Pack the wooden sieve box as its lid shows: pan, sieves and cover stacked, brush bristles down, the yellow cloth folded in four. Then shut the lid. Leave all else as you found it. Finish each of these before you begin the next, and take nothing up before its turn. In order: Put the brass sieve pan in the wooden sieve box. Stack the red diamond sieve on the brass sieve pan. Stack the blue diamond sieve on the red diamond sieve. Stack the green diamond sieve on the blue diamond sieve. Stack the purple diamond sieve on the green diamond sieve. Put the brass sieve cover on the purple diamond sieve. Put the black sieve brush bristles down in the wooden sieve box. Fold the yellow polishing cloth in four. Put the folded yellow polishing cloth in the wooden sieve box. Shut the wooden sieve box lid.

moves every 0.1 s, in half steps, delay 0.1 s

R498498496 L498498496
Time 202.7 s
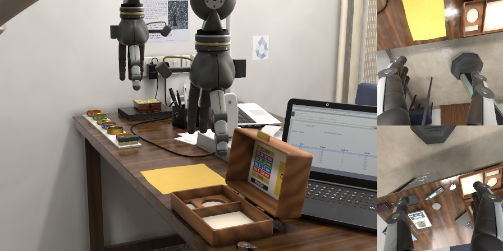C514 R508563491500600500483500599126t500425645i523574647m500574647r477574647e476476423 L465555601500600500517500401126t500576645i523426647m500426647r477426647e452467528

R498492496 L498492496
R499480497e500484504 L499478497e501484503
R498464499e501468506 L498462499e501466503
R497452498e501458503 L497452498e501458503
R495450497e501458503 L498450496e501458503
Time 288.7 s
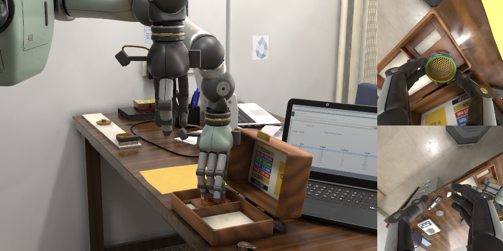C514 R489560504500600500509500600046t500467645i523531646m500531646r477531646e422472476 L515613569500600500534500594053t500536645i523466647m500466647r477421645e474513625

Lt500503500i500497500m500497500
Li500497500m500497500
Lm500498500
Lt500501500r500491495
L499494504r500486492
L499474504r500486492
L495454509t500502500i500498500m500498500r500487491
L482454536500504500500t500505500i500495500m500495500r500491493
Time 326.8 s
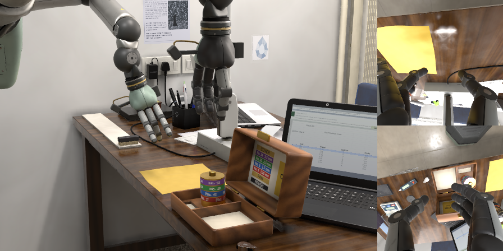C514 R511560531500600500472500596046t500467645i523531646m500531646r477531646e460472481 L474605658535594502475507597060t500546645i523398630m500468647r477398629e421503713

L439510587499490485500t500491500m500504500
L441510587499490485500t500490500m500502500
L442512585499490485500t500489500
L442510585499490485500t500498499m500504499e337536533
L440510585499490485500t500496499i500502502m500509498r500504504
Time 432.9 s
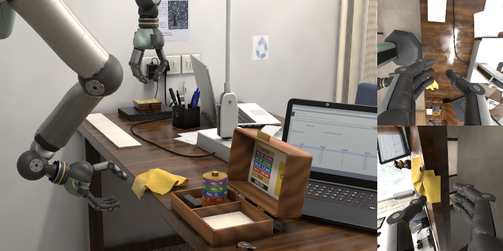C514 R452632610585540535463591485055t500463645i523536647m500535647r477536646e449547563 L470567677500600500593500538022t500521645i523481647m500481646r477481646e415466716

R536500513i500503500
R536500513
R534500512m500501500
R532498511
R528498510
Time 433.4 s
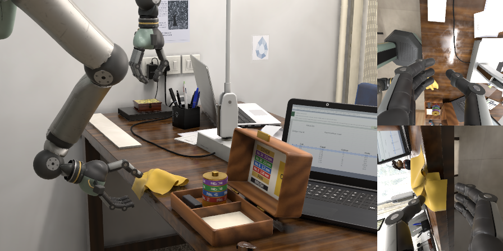C514 R462633614585540535463592485062t500460645i523538647m500539647r477538646e451542568 L470567677500600500593500538022t500521645i523481647m500481646r477481646e415466716

R524496509t500502500i500498500m500498500r500498500
R513496505i500499500m500499500r500499500
R503496499t500506499i500497500m500497500r500497500
R497496497t500503500
R497496497t500505500i500495500m500495500r500495500
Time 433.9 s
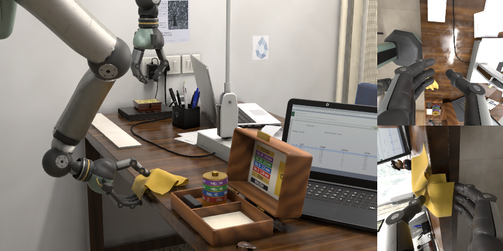C514 R466632616585540535463591485058t500462645i523537647m500537647r477537646e453539571 L470567677500600500593500538022t500521645i523481647m500481646r477481646e415466716

R495494496t500505500i500495500m500495500r500495500
R493494495t500505500i500495500m500495500
R493496495t500505500i500495500m500495500r500495500
R492496497t500505500i500495500m500495500r500495500
R492494497t500505500i500495500m500495500
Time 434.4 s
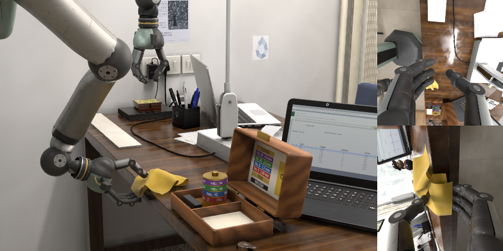C514 R465631615585540534463591485045t500468645i523531647m500531647r477531646e453539570 L470567677500600500593500538022t500521645i523481647m500481646r477481646e415466716

R493494495t500505500i500495500m500495500r500495500
R495496496t500505500i500495500m500495500r500496500
R495496496t500505500i500495500m500495500r500496500
R495494496t500505500i500495500m500495500r500496500
Rt500505500i500495500m500495500r500496500
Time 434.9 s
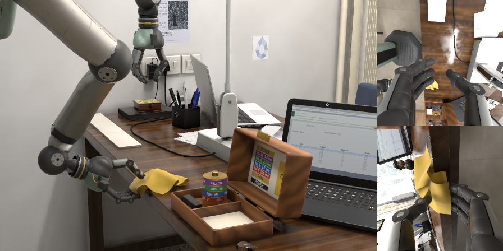C514 R463630615585540535462591485032t500475645i523524647m500524647r477525646e454540568 L470567677500600500593500538022t500521645i523481647m500481646r477481646e415466716

R497496497t500505500i500495500m500495500r500496500
R497496497t500505500i500495500m500495500r500496500
R497494497t500505500i500495500m500495500r500496500
R498494499t500505500i500495500m500495500r500496500
Rt500505500i500495500m500495500r500496500
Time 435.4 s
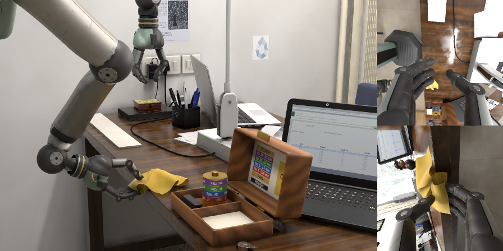C514 R463629614585541534462591485017t500482645i523516647m500516647r477518646e454540567 L470567677500600500593500538022t500521645i523481647m500481646r477481646e415466716

R499496497t500504500i500496500m500496500r500496500
R499496497t500503500m500497500r500496500
Rr500496500
Rt500503499i500498499m500498499r500499500
Rt500501500i500499500m500499500
Rt500502500i500498500m500498500r500497500
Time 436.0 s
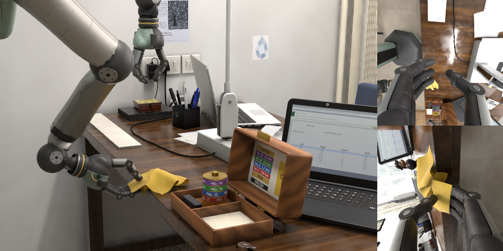C514 R463629614585540534462591485007t500487644i523512647m500512646r477514646e455540567 L470567677500600500593500538022t500521645i523481647m500481646r477481646e415466716

R499500497t500502500i500499500m500499500r500499500
R499502497t500505498i500497499m500497499r500497499
R498502499t500501500i500499500m500499500r500499500
R498500499t500501500i500499500
Rt500504498i500497499m500498499r500498499
Rt500508496i500495498m500495498r500495498
Rt500507497r500496499
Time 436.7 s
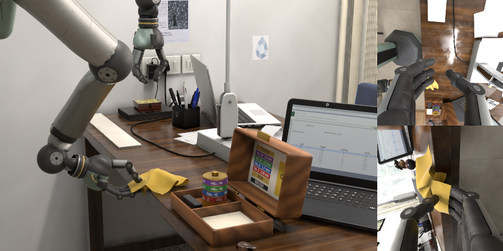C514 R463630615585540535463591485003t500489644i523509646m500510646r477511646e454540567 L470567677500600500593500538022t500521645i523481647m500481646r477481646e415466716

Rt500503499i500498500m500498500r500498500
Rt500502500i500500501r500501501
Rt500501500i500501501m500498500
hold
Rt500501500
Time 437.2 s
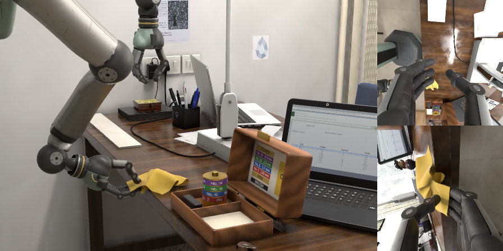C514 R463630615585540535463591485000t500492643i523506646m500509646r477508646e454540567 L470567677500600500593500538022t500521645i523481647m500481646r477481646e415466716

hold
hold
hold
Rt500500501
hold
hold
hold
Rt500501499r500499500
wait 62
R497486497498500506500
R497472497497500509500
R501466496496500511500
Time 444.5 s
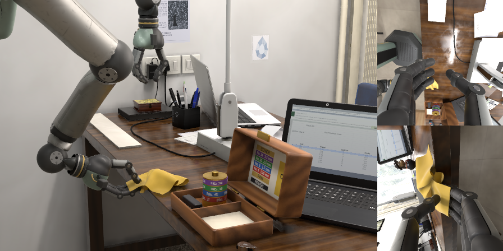C514 R462628614584543534460590484000t500492644i523506646m500509646r477508646e457539565 L470567677500600500593500538022t500521645i523481647m500481646r477481646e415466716

R503468499495500513500
R506464502492498516500
R509458503490498522500
R512458502491500524500
R512458502491500524500
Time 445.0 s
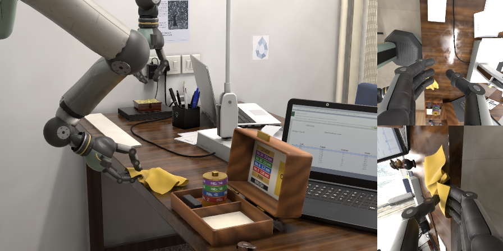C514 R464620615576557531448582478000t500492644i523506646m500509646r477508646e465533558 L470567677500600500593500538022t500521645i523481647m500481646r477481646e415466716

R509466503491500518500e527478465
R508476503493500513500e517488470
R503488499
hold
hold
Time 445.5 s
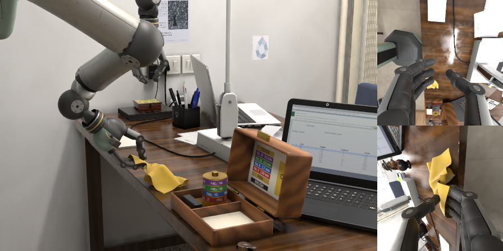C514 R466613616566570527436572473000t500492644i523507646m500509646r477508646e471529550 L470567676500600500593500538022t500521645i523481647m500481646r477481646e415466716

hold
hold
hold
hold
hold
hold
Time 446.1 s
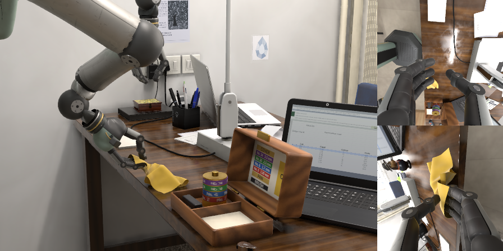C514 R466613616567569527436572473000t500492644i523507646m500509646r477508646e471529550 L470567677500600500593500538022t500521645i523481647m500481646r477481646e415466716

hold
hold
hold
hold
hold
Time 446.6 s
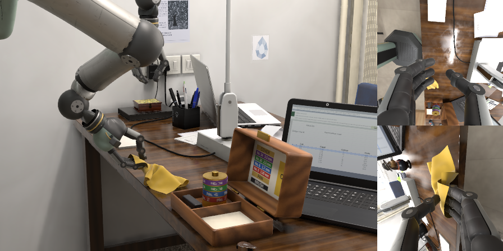C514 R466613616567569527436572473000t500492644i523507646m500509646r477508646e471529550 L470567677500600500593500538022t500521645i523481647m500481646r477481646e415466716

hold
hold
hold
hold
hold
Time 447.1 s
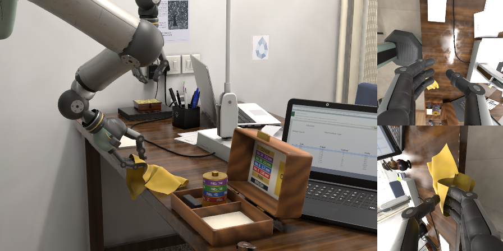C514 R466613616567569527436572473000t500492644i523507646m500509646r477508646e471529550 L470567677500600500593500538022t500521645i523481647m500481646r477481646e415466716

hold
hold
hold
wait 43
Re501490515
R496498499e501484532
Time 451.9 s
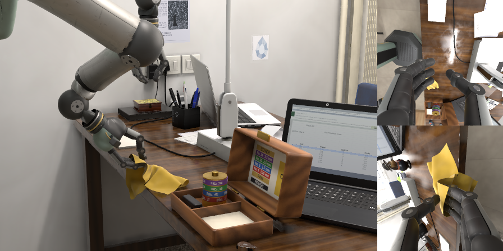C514 R466613616567569527436572473000t500492644i523507646m500509646r477508646e471529550 L470567677500600500593500538022t500521645i523481647m500481646r477481646e415466716

Re501478545
Re501472551
R496498499e503468556
R501488498498500506500e506454543
R505468498495500513500e523442513
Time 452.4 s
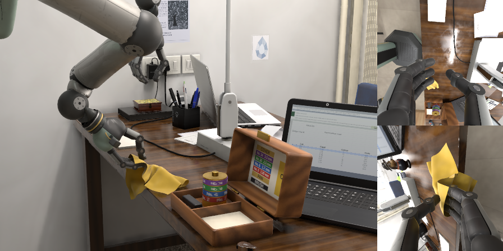C514 R466613616566570528436572473000t500492644i523507646m500509646r477508646e472521563 L470567677500600500593500538022t500521645i523481647m500481646r477481646e415466716

R510448497491500520500e538428490
R513432498489500526500e544404484
R517424500487500529500e543378486
R518420502487500531500e538374477
R521424501487500529500e529398461
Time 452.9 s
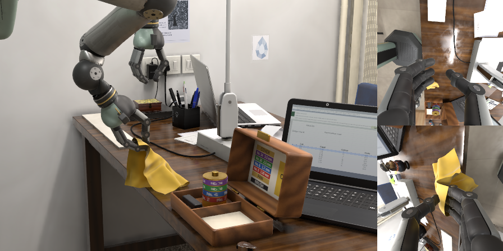C514 R470597615550584520422554468000t500492644i523507646m500509646r477508646e482495560 L470567676500600500593500538022t500521645i523481647m500481646r477481646e415466716

R525420502489500526500
R532418501489500524500e515420452 Le503502499
R533418501491500524500e508410460
R535420504491500524500e503424469
R535420504489500524500e501442468
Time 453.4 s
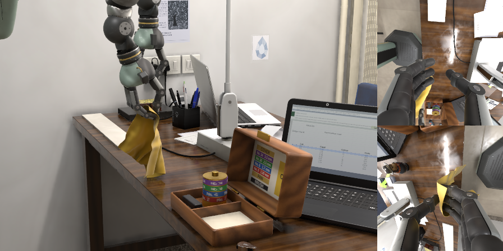C514 R476579616531594512412533465000t500492644i523507646m500509646r477508646e485476551 L470567676500600500593500538022t500521645i523481647m500481646r477481646e415466716

R531428503490500522500
R523442500493498519500e496466488
R515458499496500511500e495470496
R505482498e496482501
hold
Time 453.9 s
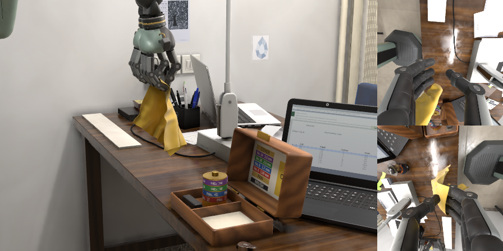C514 R483562617513599506408514463000t500492644i523507646m500509646r477508646e484463546 L470567677500600500593500538022t500521645i523481647m500481646r477481646e415466716

hold
hold
hold
hold
R499500496
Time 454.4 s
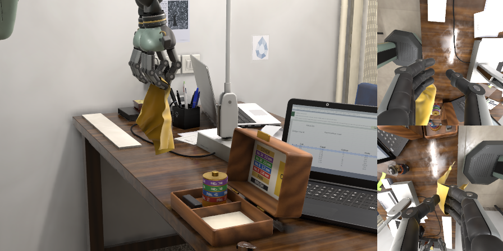C514 R483561617513599506408514463000t500492644i523507646m500509646r477508646e484463546 L470567677500600500593500538022t500521645i523481647m500481646r477481646e415466716

hold
hold
hold
hold
hold
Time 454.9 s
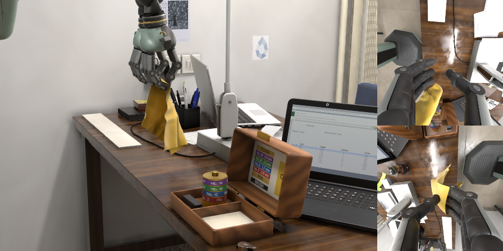C514 R483561617513599505408514463000t500492644i523507646m500509646r477508646e484463546 L470567677500600500593500538022t500521645i523481647m500481646r477481646e415466716

hold
hold
hold
hold
hold
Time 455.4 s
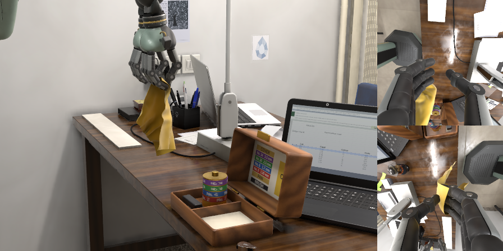C514 R483561617513599505408514463000t500492644i523507646m500509646r477508646e484463546 L470567677500600500593500538022t500521645i523481647m500481646r477481646e415466716

hold
hold
hold
hold
hold
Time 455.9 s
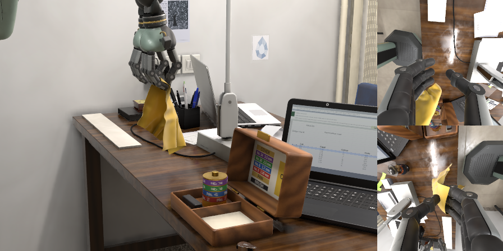C514 R483561617513599505408514463000t500492644i523507646m500509646r477508646e484463546 L470567677500600500593500538022t500521645i523481647m500481646r477481646e415466716

hold
hold
hold
hold
hold
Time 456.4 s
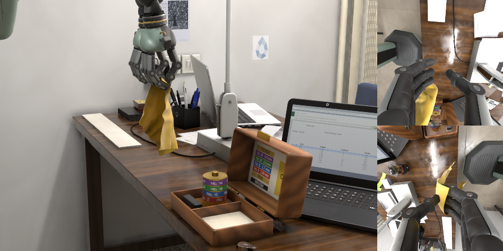C514 R483561617513599505408514463000t500492644i523507646m500509646r477508646e484463546 L470567677500600500593500538022t500521645i523481647m500481646r477481646e415466716

hold
hold
hold
hold
hold
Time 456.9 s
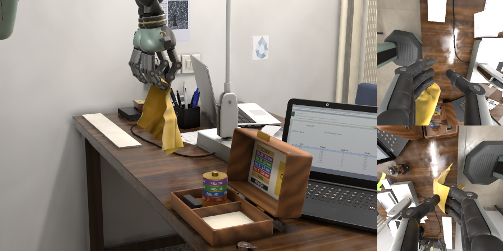C514 R483561617513599505408514463000t500492644i523507646m500509646r477508646e484463546 L470567677500600500593500538022t500521645i523481647m500481646r477481646e415466716

hold
hold
hold
hold
hold
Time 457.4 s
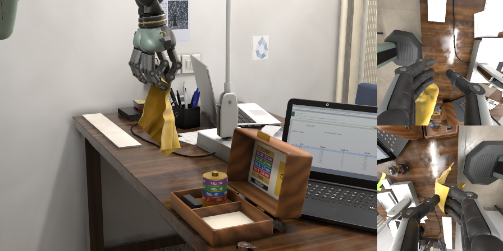C514 R483561617513599505408514463000t500492644i523507646m500509646r477508646e484463546 L470567677500600500593500538022t500521645i523481647m500481646r477481646e415466716

hold
hold
hold
hold
hold
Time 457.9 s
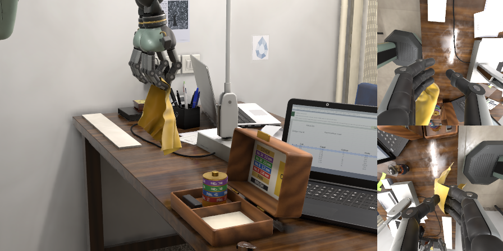C514 R483561617513599505408514463000t500492644i523507646m500509646r477508646e484463546 L470567677500600500593500538022t500521645i523481647m500481646r477481646e415466716

hold
hold
hold
hold
hold
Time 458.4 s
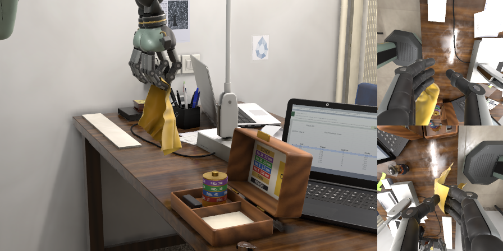C514 R483561617513599505408514463000t500492644i523507646m500509646r477508646e484463546 L470567677500600500593500538022t500521645i523481647m500481646r477481646e415466716

hold
hold
hold
hold
hold
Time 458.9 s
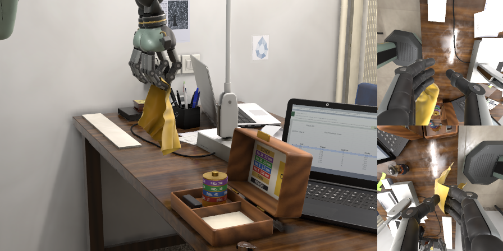C514 R483561617513599505408514463000t500492644i523507646m500509646r477508646e484463546 L470567677500600500593500538022t500521645i523481647m500481646r477481646e415466716

hold
hold
hold
hold
hold
hold
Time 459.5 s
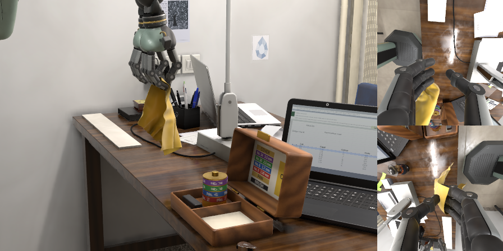C514 R483561617513599505408514463000t500492644i523507646m500509646r477508646e484463546 L470567677500600500593500538022t500521645i523481647m500481646r477481646e415466716

hold
hold
hold
hold
hold
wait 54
